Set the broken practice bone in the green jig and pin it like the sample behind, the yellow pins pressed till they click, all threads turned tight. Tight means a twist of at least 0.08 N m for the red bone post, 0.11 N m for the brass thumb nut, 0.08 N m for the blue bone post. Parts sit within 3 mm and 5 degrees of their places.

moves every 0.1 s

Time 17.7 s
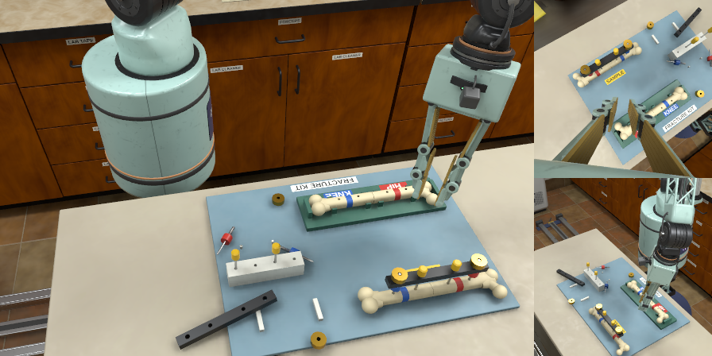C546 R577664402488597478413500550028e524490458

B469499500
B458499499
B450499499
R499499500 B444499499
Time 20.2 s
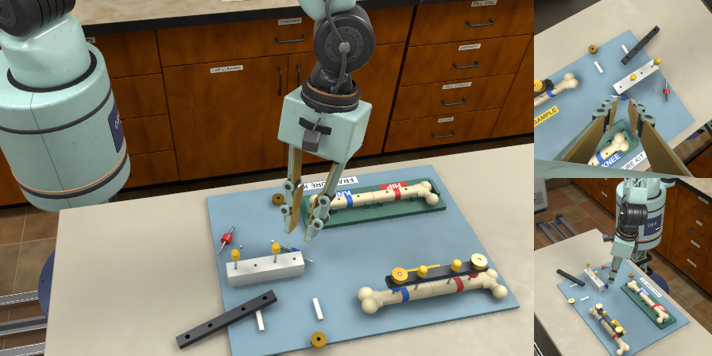C546 R520677392487597479413500550028e473496443

R501511502
hold
hold
hold
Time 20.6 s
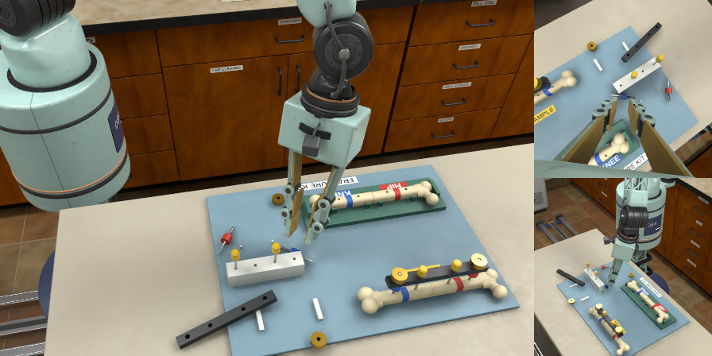C546 R520679392487597478413500550028e474498443

R500500500
hold
R500502499
R499505499
R499509498
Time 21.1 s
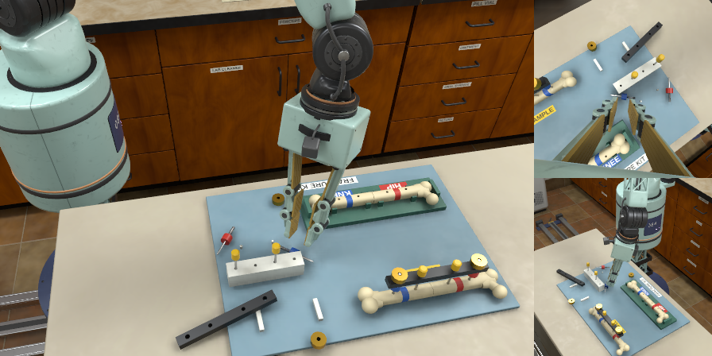C546 R520680392488597479413500550028e475498442

R499511498
R499511497
R498511497
R499508498
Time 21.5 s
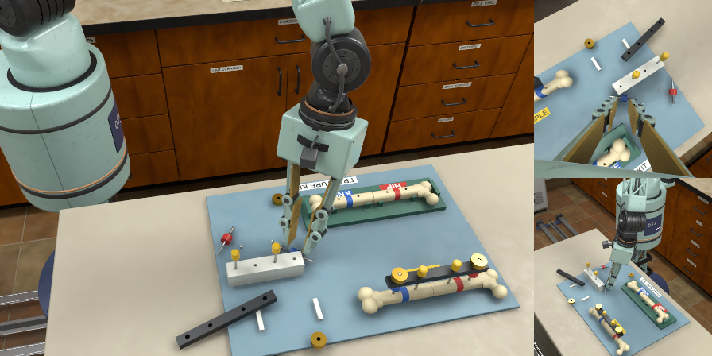C546 R519684391488597479413500550028e477501440

R499505499
hold
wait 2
R500500500500500500481
hold
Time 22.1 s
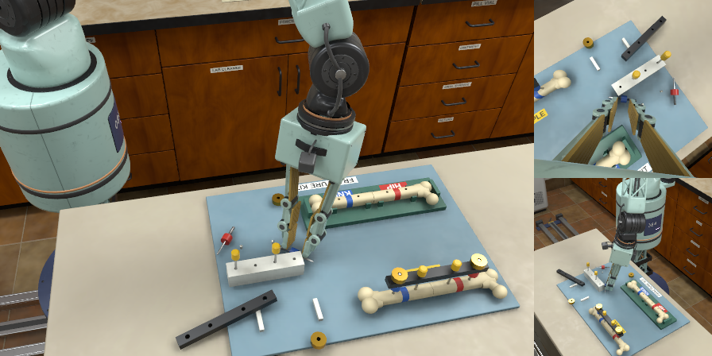C546 R519686390488597479413500550028e478502439

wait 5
R500500500500500500495
hold
hold
hold
hold
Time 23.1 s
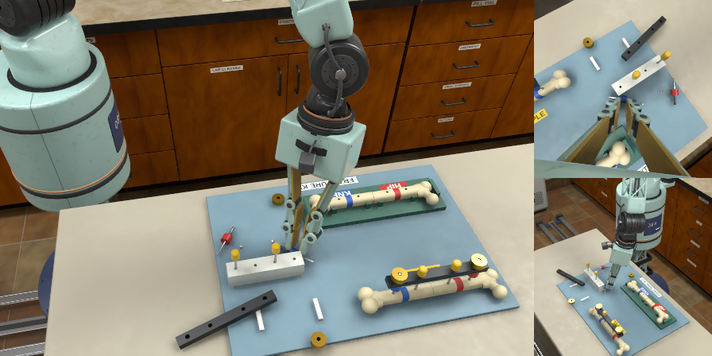C546 R519686390488597479413500550013e478502439

hold
R500496500
R500490500500501500500
R501481501500503500500
R503475500500506500500
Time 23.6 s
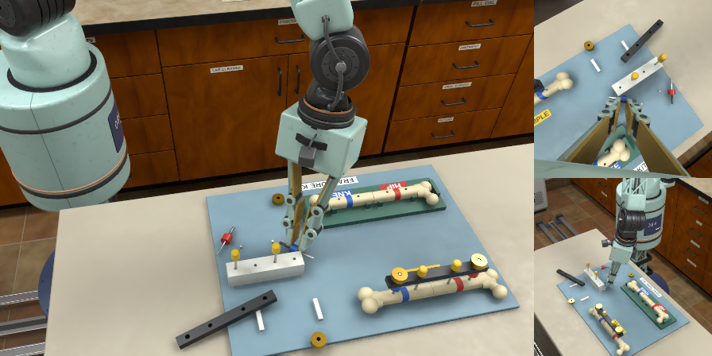C546 R519681390488597479414500551013e475499441

R506475500500515501500
R511479500501524501500
R515488501501532501500
R517496501500538500500
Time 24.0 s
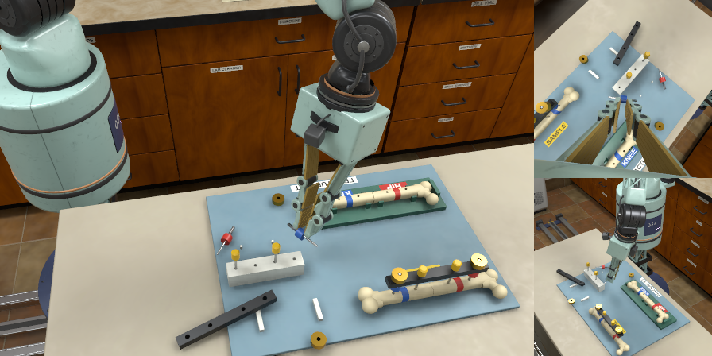C546 R523672391481597484435500576013e475499442

R516507500500540500500
R512515500500540500500
R509521499500539500500
R506523499500538499500
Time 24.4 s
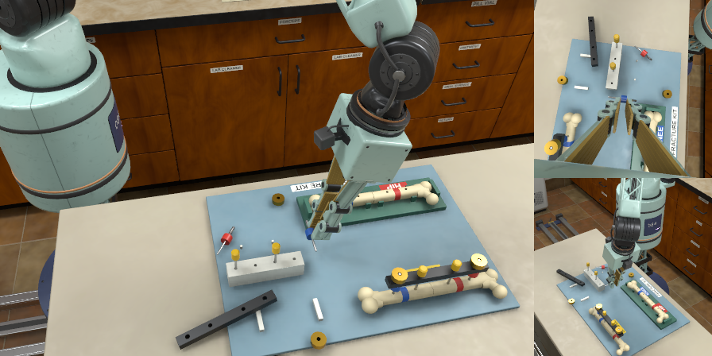C546 R528677391474597497489500599013e482508435

R504522499500531499500
R501518499500522499500
R501512499500512498500
R500507500500505498514
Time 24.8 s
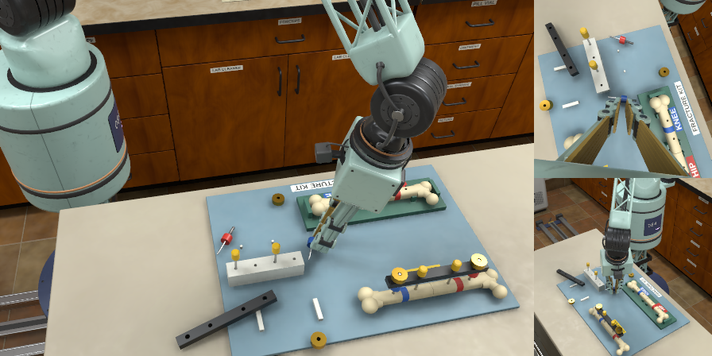C546 R530684390475597506523500597013e485515429

hold
R500501500500500500500
hold
hold
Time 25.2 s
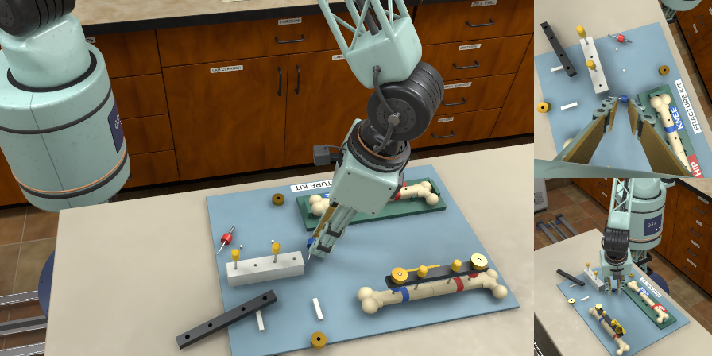C546 R530685390476597506525500597027e485515428

hold
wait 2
R500496500500499500500
R500492500500497501500
R500488500500491503500
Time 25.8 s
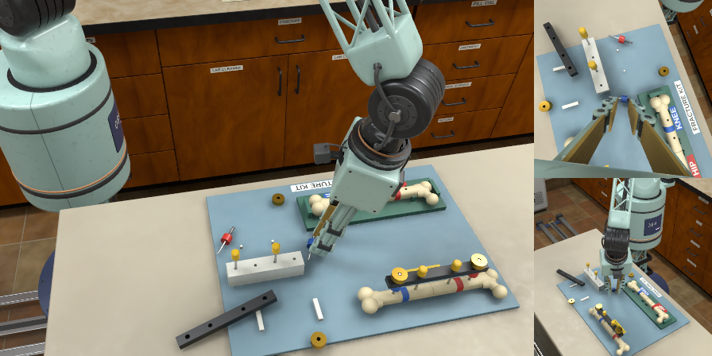C546 R530684390476597506523500597027e484514429

R500487501501483506503
R500490502500473510503
R499493501499466512500
R499496502497461514500
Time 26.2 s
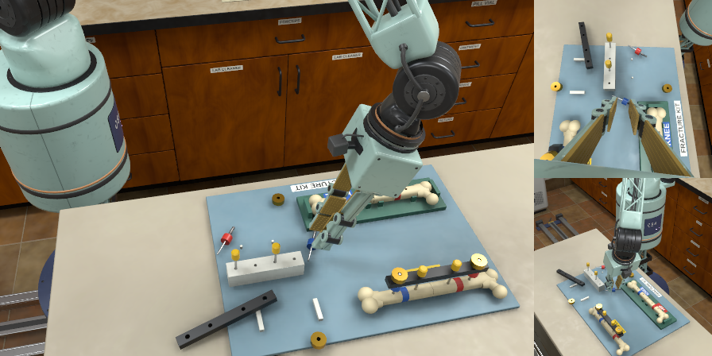C546 R529679391464593496487500599030e489515435

R498497502495459514500
R498497503492459513500
R496497503490459512500
R495497503489461510503
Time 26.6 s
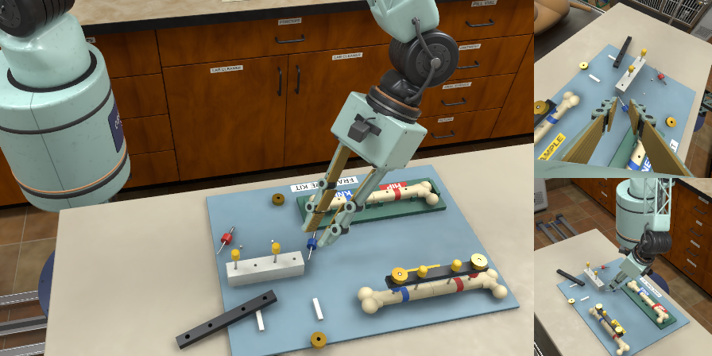C546 R528678391460584464433500574030e495514449

R496498503489465508500
R495499503489468506500
R495501503490471505500
R496504503493479503500
